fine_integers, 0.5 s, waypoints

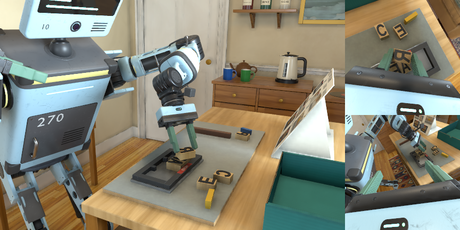R 415 -236 330, -1 91 -41, 100 -3 -9, 110. L 575 108 96, 56 -25 -79, -41 -91 -1, 47. Base. Camera 1055 -506 426, -62 72 -29, 76 66 1
41479,-23595,33004,-15608,-14316,-9210,11000,57508,10805,9553,27917,-6098,9510,4662,0,0,0

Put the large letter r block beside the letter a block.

41482,-23611,32979,-15611,-14317,-9209,11000,56078,7815,8948,23325,-13634,7909,3562,-19,13,0
